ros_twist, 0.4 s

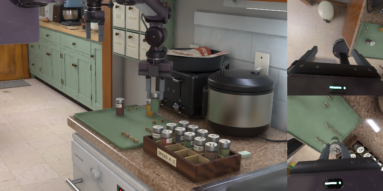R 456 -311 154, 0 1 -100, 67 -74 0, 32. L 510 241 292, 0 0 -100, 0 -100 0, 110. Base. Camera -370 -1468 527, 54 80 -25, 83 -55 1

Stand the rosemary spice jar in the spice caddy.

right_twist: {linear: {x: -0.074, y: -0.222, z: 0.008}, angular: {x: 0.00, y: 0.00, z: 0.00}}
right_gripper: {position: 0.022}
left_twist: {linear: {x: 0.000, y: 0.000, z: 0.000}, angular: {x: 0.00, y: 0.00, z: 0.00}}
left_gripper: {position: 0.110}
cmd_vel: {linear: {x: 0.000, y: 0.000}, angular: {z: 0.000}}
